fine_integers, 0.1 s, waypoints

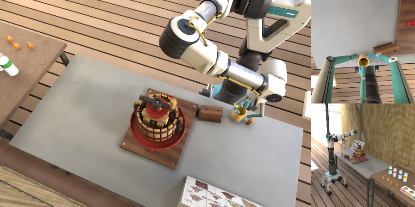R 327 12 172, 0 -1 -100, -61 -79 1, 38, tips 0 -26 200, 22 13 200, -22 13 200. Base. Camera 886 -205 1091, -45 -17 -88, -32 95 -2
32739,1177,17167,29685,-10035,52,3821,0,-2553,19990,2218,1253,19980,-2205,1284,20001,0,0,0

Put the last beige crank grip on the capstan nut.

28984,8150,8726,30916,-5724,19,3842,0,-2557,19986,2227,1251,19974,-2236,1294,20008,-4,-7,0
